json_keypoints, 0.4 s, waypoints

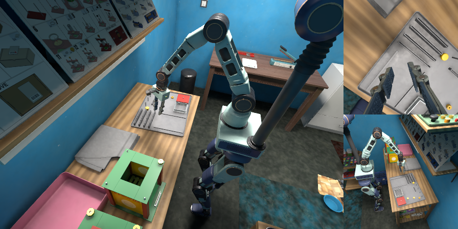R 487 -41 164, 11 -4 -99, 85 -51 12, 36. Base. Camera 209 768 928, 16 -71 -68, -96 -28 7
{"arm": {"points": [473.3, -36.5, 283.3, 462.6, -26.7, 160.8, 510.6, -55.7, 167.3]}, "base": [0.0, 0.0, 0.000]}

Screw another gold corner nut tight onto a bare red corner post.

{"arm": {"points": [511.1, -146.5, 254.6, 513.7, -130.0, 132.5, 544.7, -176.5, 139.9]}, "base": [0.0, -0.1, 0.000]}
